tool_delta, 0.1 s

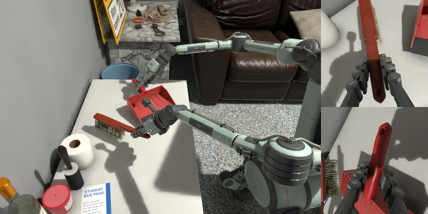R -104 708 937, -63 70 -33, 56 70 44, 22. L -88 683 620, -58 75 33, 50 0 87, 21. Camera 782, 0 66 75, 100 0 0

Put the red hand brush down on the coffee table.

R495501502502488488478 L496498501500501500480
